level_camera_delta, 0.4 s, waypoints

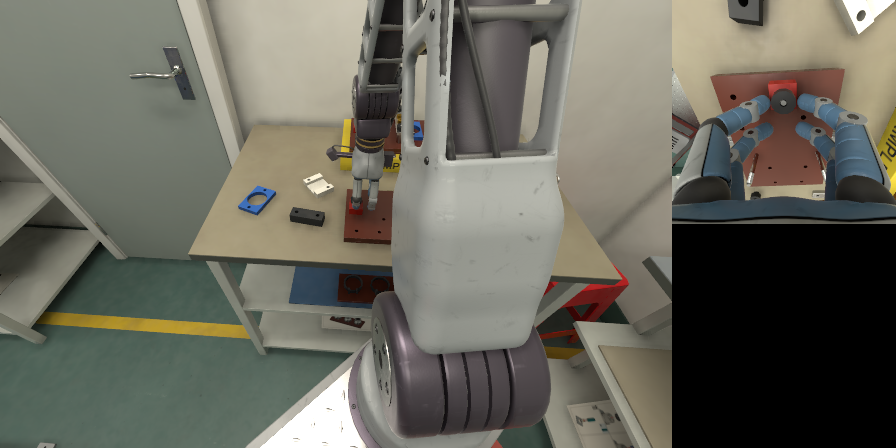R 69 483 525, 0 100 0, 10 0 100, 30, tips 18 -23 146, 18 23 147, -18 22 146, -18 -22 146. Base. Camera 543, 0 74 67, 100 0 0

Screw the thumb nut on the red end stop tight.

R493500516501384500501t500500500i500500500m500500500r500500500 B500500500
